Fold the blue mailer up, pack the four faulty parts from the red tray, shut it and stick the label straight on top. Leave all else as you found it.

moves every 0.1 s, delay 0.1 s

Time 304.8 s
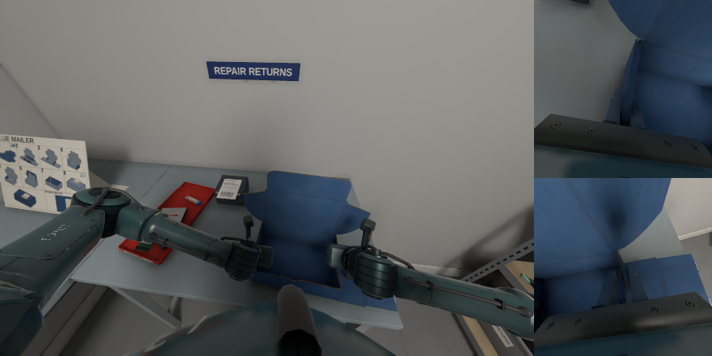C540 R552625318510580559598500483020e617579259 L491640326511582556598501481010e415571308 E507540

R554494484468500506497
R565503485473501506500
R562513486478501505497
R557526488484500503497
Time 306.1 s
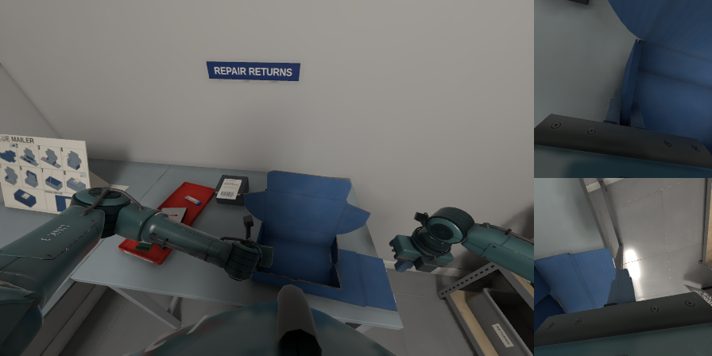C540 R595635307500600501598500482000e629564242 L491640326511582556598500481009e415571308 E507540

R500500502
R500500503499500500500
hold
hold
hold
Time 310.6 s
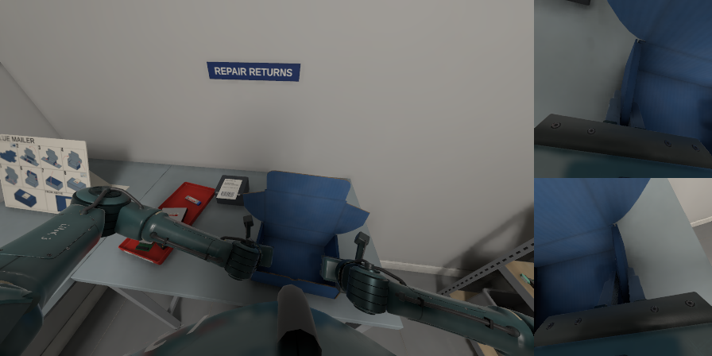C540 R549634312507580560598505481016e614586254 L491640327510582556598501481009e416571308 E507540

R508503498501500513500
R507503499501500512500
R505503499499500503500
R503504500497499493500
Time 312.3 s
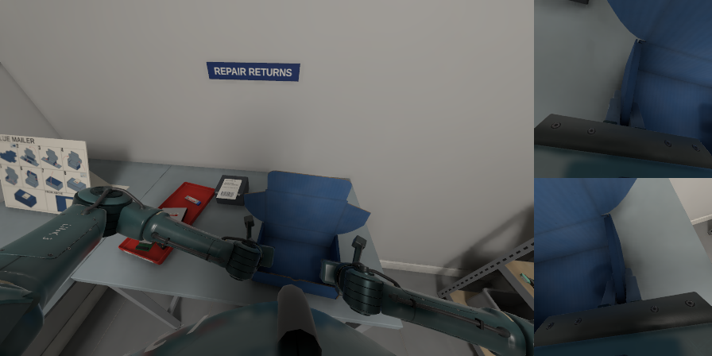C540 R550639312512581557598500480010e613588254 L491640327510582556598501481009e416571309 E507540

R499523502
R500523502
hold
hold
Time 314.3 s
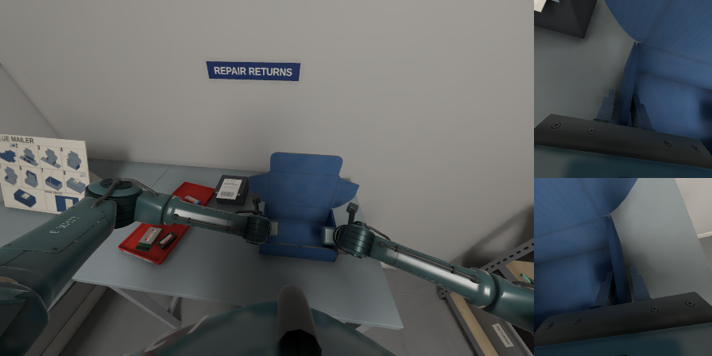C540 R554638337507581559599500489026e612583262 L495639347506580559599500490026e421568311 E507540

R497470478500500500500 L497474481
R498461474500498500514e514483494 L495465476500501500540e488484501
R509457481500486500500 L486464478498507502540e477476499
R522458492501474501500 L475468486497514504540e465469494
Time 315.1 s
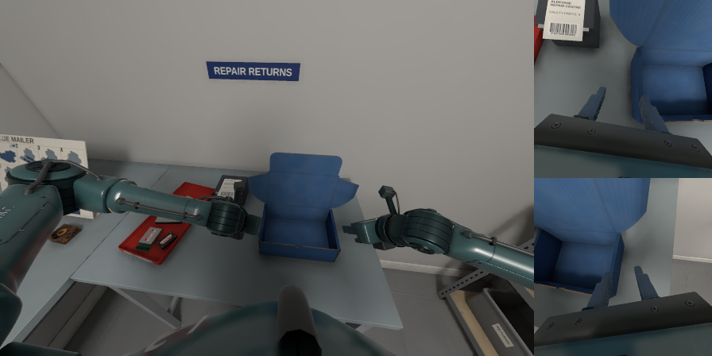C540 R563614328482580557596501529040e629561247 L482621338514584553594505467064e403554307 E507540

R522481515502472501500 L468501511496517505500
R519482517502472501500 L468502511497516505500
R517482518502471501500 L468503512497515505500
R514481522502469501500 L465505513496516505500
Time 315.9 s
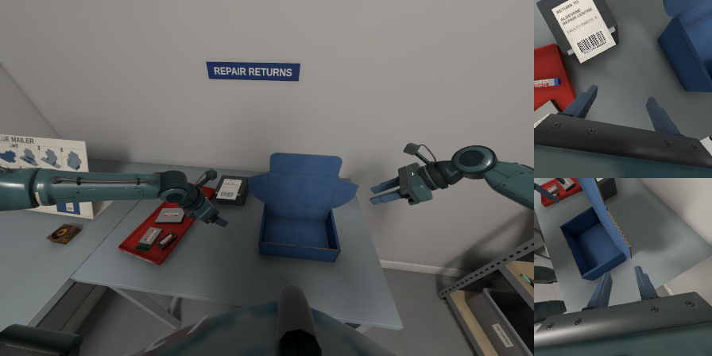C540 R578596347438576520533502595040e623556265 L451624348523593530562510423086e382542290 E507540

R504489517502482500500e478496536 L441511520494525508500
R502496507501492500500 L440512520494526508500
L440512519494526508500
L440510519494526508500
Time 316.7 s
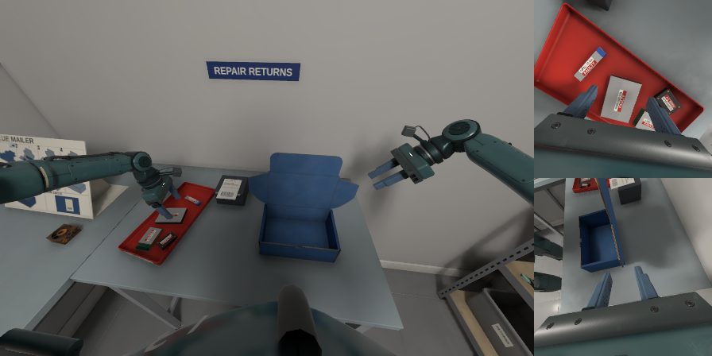C540 R579592353434575507511500599040e617555274 L408631361516599503505502400086e385546293 E507540

hold
hold
hold
hold
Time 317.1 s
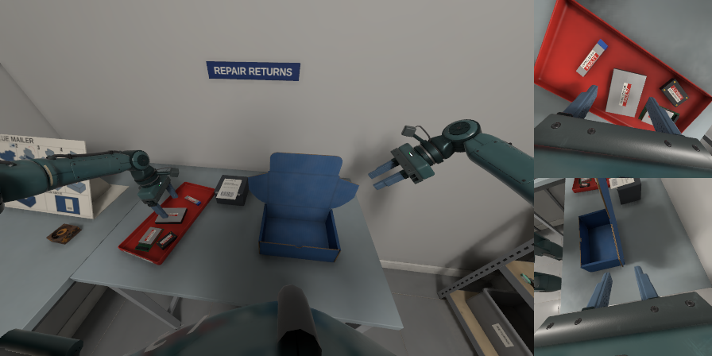C540 R579592353434575507511500599040e617555274 L406631362514599502501502400086e386546294 E507540

hold
R500500499 L499501500
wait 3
L501505499499500500500
L501512498
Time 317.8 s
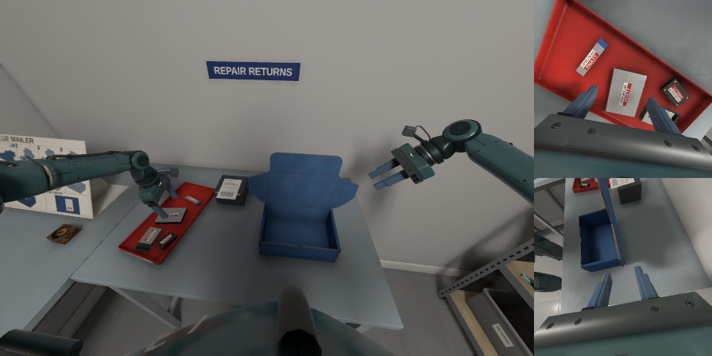C540 R579592353434575507511500599040e617555274 L406632362514599502501502400086e386546294 E507540

L501521497
L501526497
L501523498
L501516499
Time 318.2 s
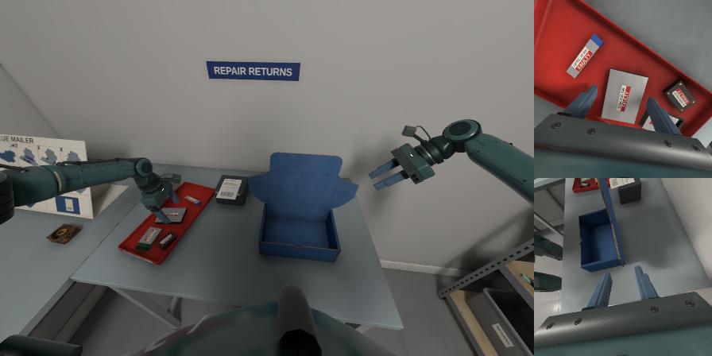C540 R579592353434575507511500599040e617555274 L406641361514599501501501400086e388551296 E507540

L500508500
L500503500500500500496
hold
L500500500499500500496
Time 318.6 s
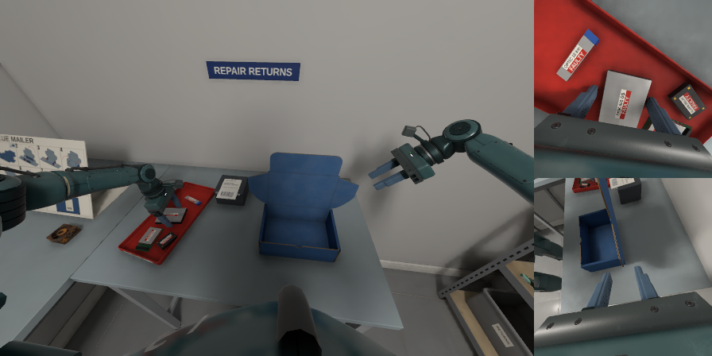C540 R579592353434575507511500599040e617555274 L406644361514599501501501400084e389552296 E507540

L500499500500500500496
L500500500500500500496
L500500500500500501496
L500500500500500500496
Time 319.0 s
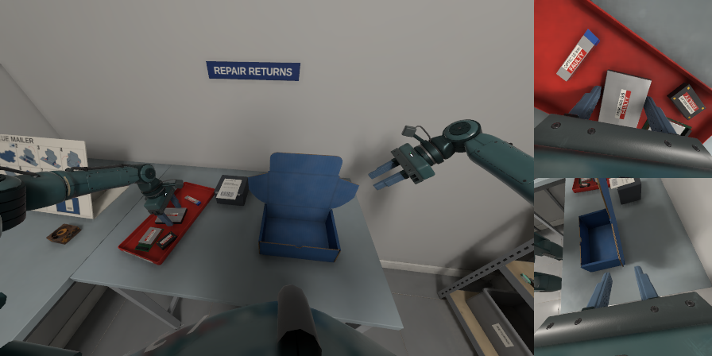C540 R579592353434575507511500599040e617555274 L406643361514599501501501400076e389552296 E507540

L500500500500500500496
L500500500500500500496
L500500500500500500496
L500498500
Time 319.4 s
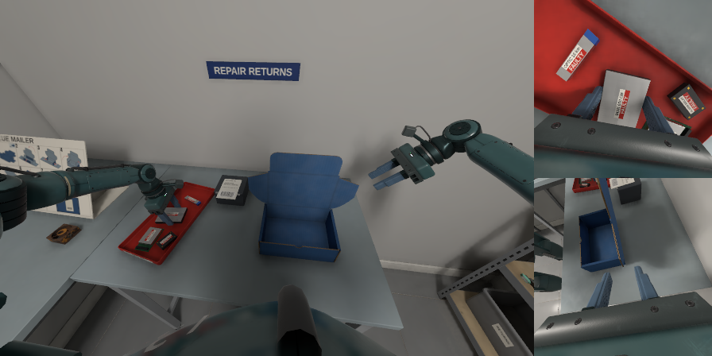C540 R579592353434575507511500599040e617555274 L406643361514599501501500400070e389552296 E507540

L500490500
L501479500
L507465498500497500500e491480494
L517457495500493500500e489475491
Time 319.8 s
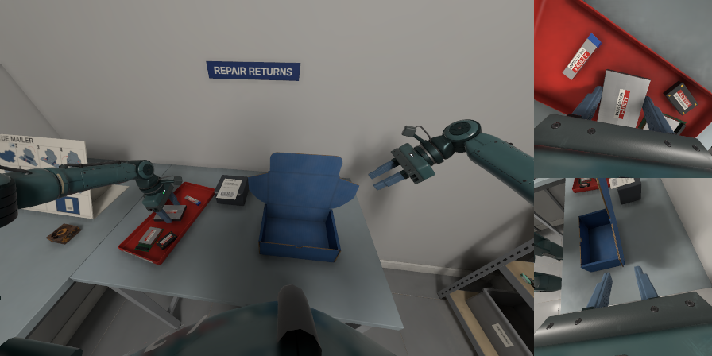C540 R579592353434575507511500599040e617555274 L407638361514599501502501400070e387550295 E507540

L536463490500485500500e492477494
L552477484499478500500
L561487481499474499500
L563491481499473499500
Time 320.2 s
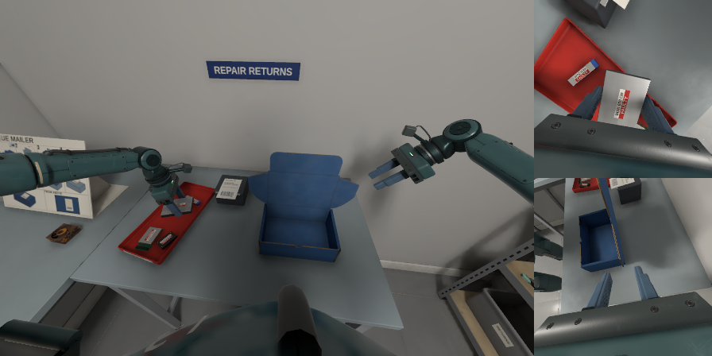C540 R579592353434575507511500599040e617555274 L423625356513599504525501403070e384541292 E507540

L564492481500472499500e515490515
L564492481500472499500e521489520
L564491481499472499500
L564492482499473499500
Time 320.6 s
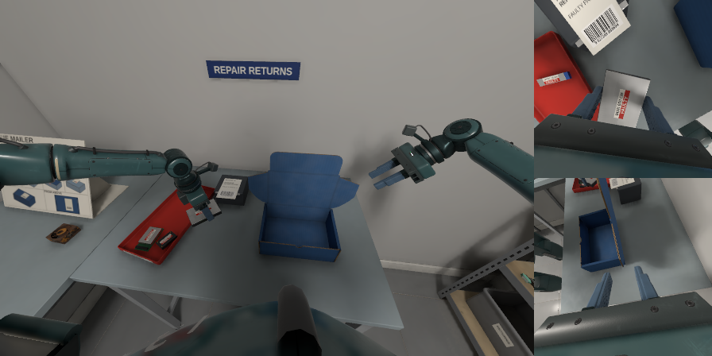C540 R579591353434575507511500599040e617555274 L449622349511599510561501420070e390537298 E507540

L563494483499475499500
L564495485499476499500e546496528
L565496489499479499500e552496527
L565497492500482500500e556500524
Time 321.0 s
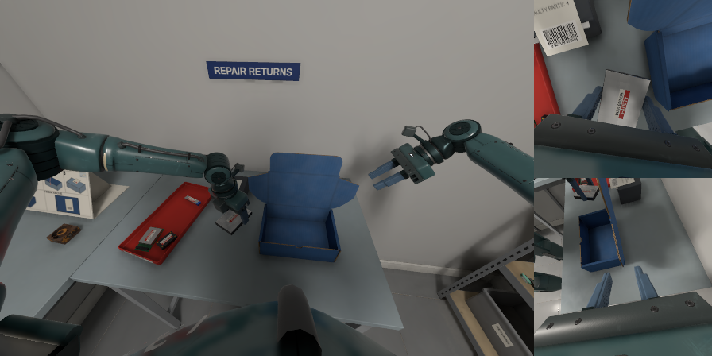C540 R579592353434575507511500599040e617555274 L479620342507599512586500449070e411535312 E507540

L565499495500484500500e557504519
L566500497500486499500e561505515
L566500497500487499500e563507510
L567499497500487499500e563507504
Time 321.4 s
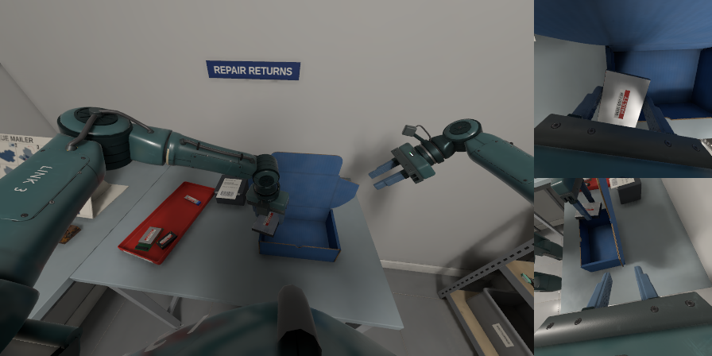C540 R579592353434575507511500599040e617555273 L503619341505599513594500466070e430537317 E507540

Re500500501 L566501497500487500500e565511499
L564500498500487500500e562511494
L552499498501490499500e552508491
L537501498501493499500
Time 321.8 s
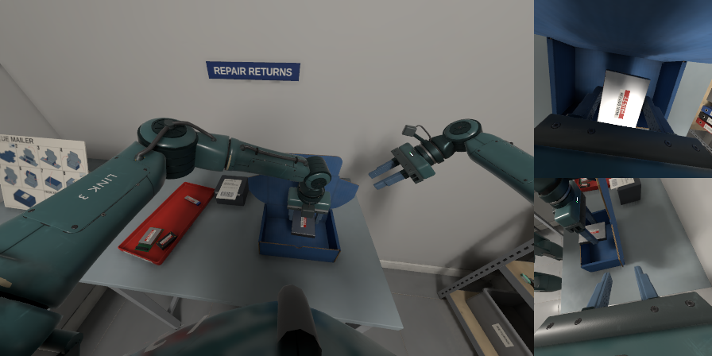C540 R579592353434575507511501599040e617555274 L532620339502599514599500485070e462542316 E507540

L519500500
L506500500500499500500
hold
hold
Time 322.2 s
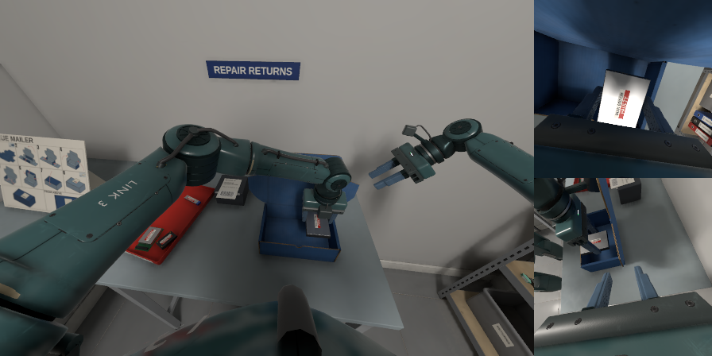C540 R579591353434575507511500599040e617554274 L538619339502599515599500488070e467542315 E507540

L499507501
L500517502
L500530503
L500538504
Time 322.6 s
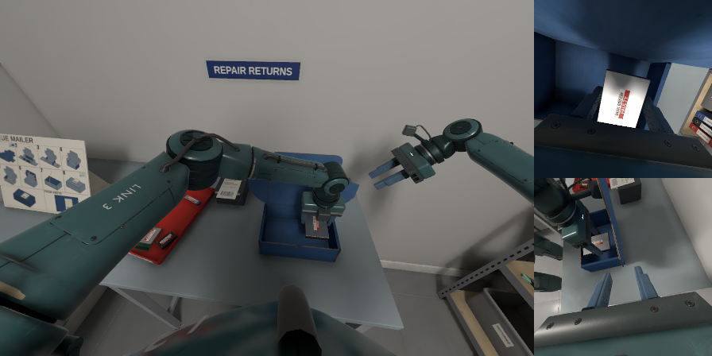C540 R579591353434575507511500599040e617554274 L537626340501599514599500488070e468547314 E507540

L500540503500499500500
L500536503e510521493
L500526501500500499500
L500514500
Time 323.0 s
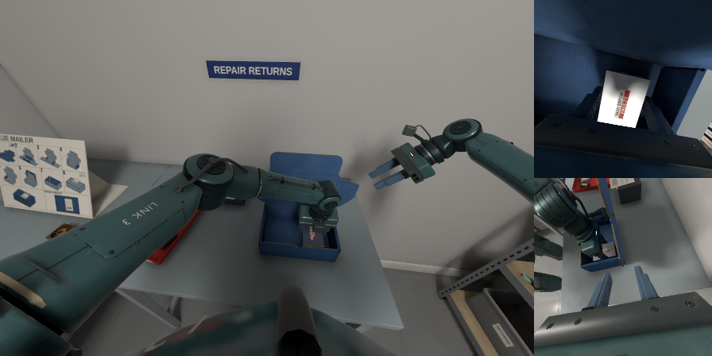C540 R579591353434575507511500599040e617555274 L537640341501599514599500489070e471555312 E507540

L500505500
L500502500500500500512
hold
hold
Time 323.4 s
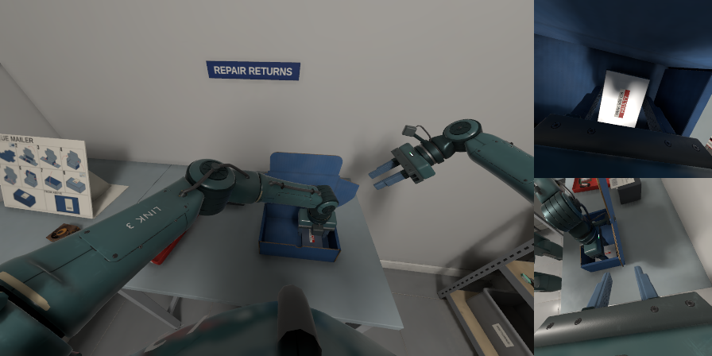C540 R579592353434575507511500599040e617555274 L537643341502599514599500489077e472557311 E507540

hold
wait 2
L500488500
L500475500
L499460500
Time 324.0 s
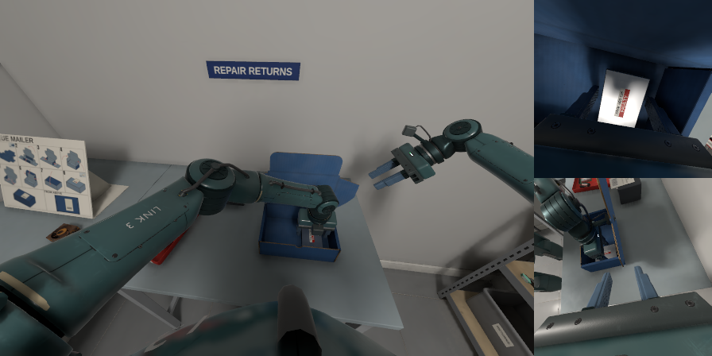C540 R579592353434575507511500599040e617555274 L537641341502599514599500489082e471557312 E507540

L497452500500500501496e488468507
L485452501499500501500e479465510
Re500500501 L469461500499500500496
L449478501498500500500
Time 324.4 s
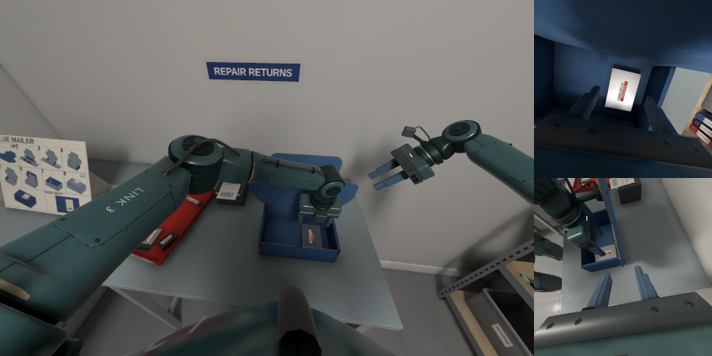C540 R579591353434575507511500599040e617554274 L533621341502599514599500489074e461541317 E507540

L437491501498500500496
L430502500
L431502501499501501496
L431502501498501501500
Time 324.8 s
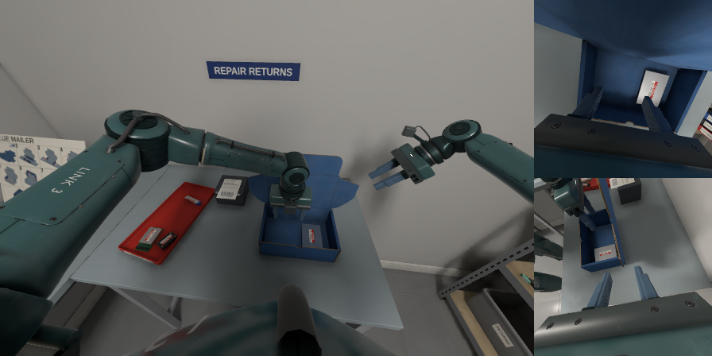C540 R579592353434575507511501599040e617555274 L508618341502599513599499489066e435537318 E507540

L431502501498501501497e441494488
L431502501e442493483
L432504501498500501500e445496479
L432506501498500500500e447502475
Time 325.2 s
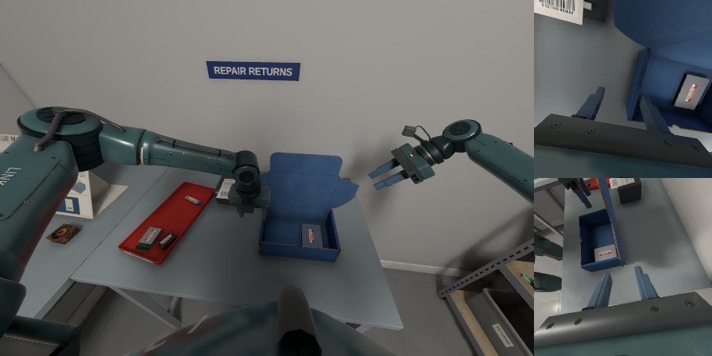C540 R579592353434575507511500599040e617555274 L479619341501599511599500487063e410535312 E507540

L432508501498501500500e451503472
L431510501498501501500e456503470
L432510502497501501500e461504469
L433510501497501501500
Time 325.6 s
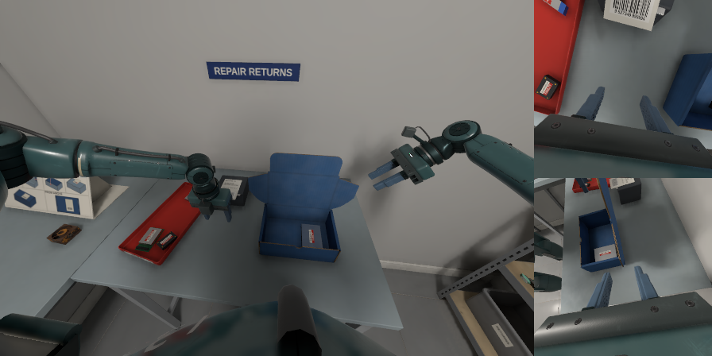C540 R579592353434575507511500599040e618555274 L451622342501600507599500486063e391536299 E507540

L432511502498501501500
L432512501498501501500
L432511502498501501500e479505473
L432511501498501501500e483504476
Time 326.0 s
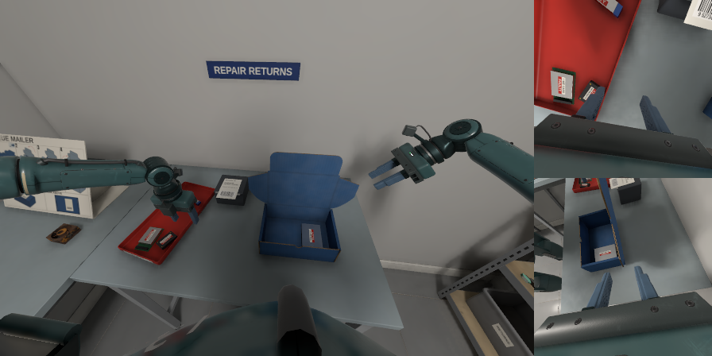C540 R579591353434575507511500599040e617554274 L422626342501600504599499485063e379539286 E507540

L434510502498501501500e487504480
L446509501498501501500
L461506501
L480503501
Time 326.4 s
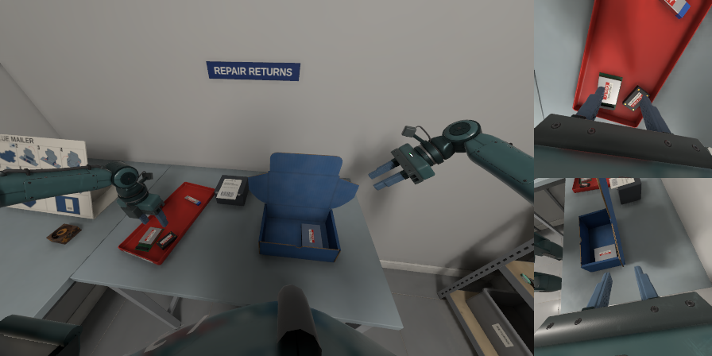C540 R579592353434575507511500599040e618555274 L398630342501600500599499483063e375541279 E507540

L493501500500500501500
hold
hold
hold
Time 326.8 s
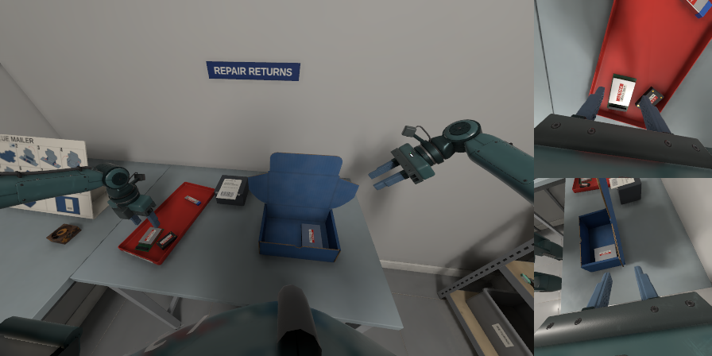C540 R579592353434575507511500599040e617555274 L394631342500600500599500483063e374541278 E507540

hold
L500506499500500500496
L500513496
L499522494
L499526494500499500500
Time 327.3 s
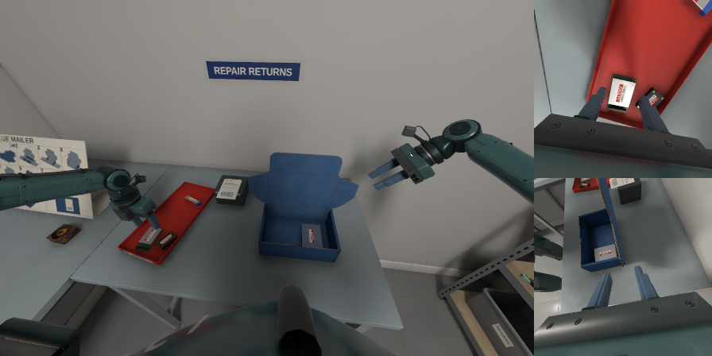C540 R579592353434575507511500599040e617554274 L394633341500600500599500483059e375542279 E507540

L499524496
L500517498
L500509499
L500502500500500500496
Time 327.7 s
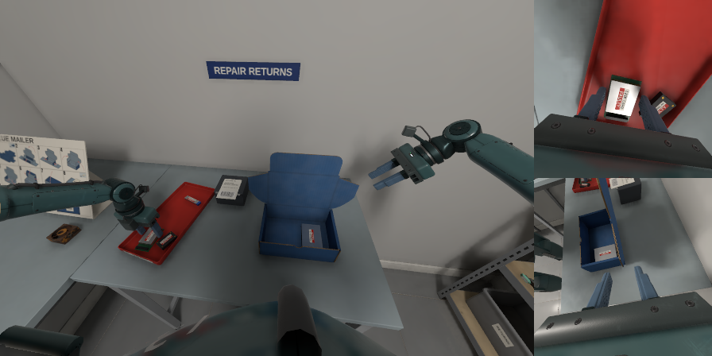C540 R579592353434575507511500599040e617554274 L394643339500600500599500484059e376545281 E507540

L500500500
hold
L500500500500500500496
hold
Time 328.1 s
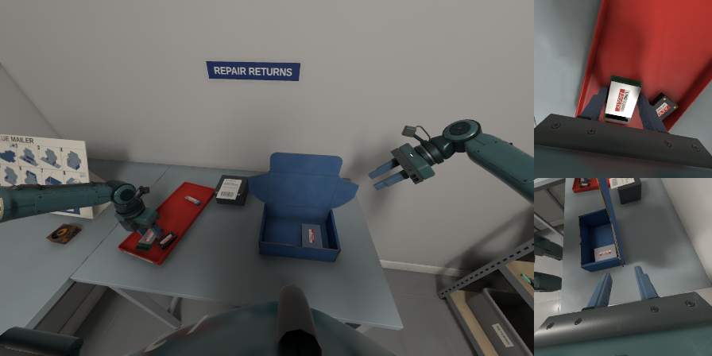C540 R579592353434575507511500599040e617555274 L394643339500600500599500484055e376545281 E507540

L500500500500500500496
hold
L500500500500500500496
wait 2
L500498500
L500490500
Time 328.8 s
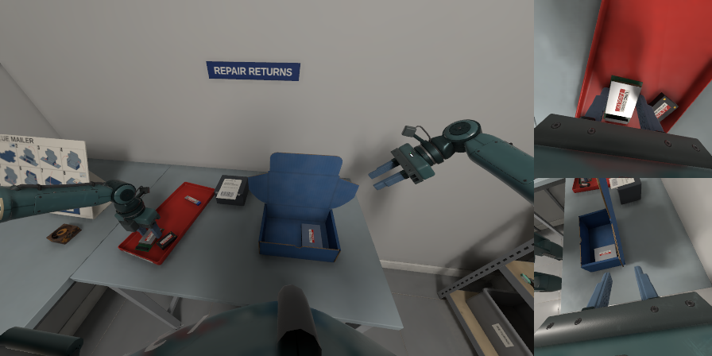C540 R579592353434575507511500599040e617555274 L394643339500600500599500484047e376545281 E507540

L501478501
R500500500 L508465501
L519457501
L539465501
